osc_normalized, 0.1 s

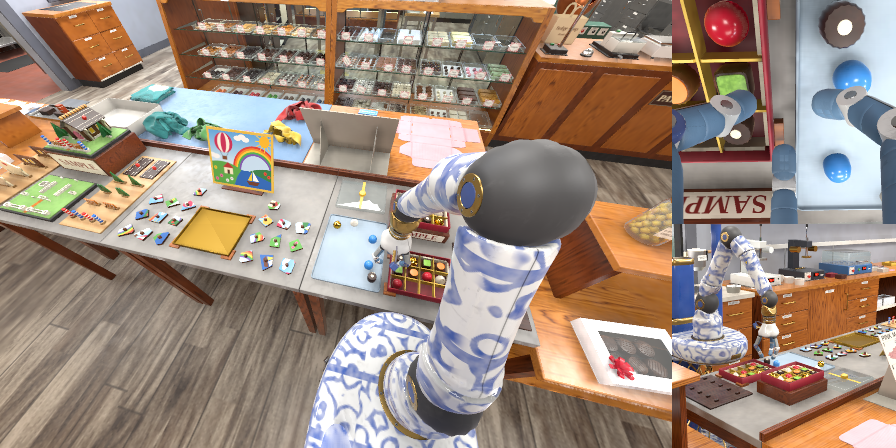R 397 83 63, 0 0 -100, 51 86 0, 42, tips 0 -29 146, 25 15 147, -25 14 147. Base. Camera 13 169 714, 59 14 -80, 23 -97 0

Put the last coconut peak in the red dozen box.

[0.104, 0.093, 0.000, -0.003, 0.003, -0.201, 0.41, 0.000, 0.000, 0.000, 0.000, 0.000, 0.000, 0.000, 0.000, 0.000, 0.000, 0.000, 0.000]
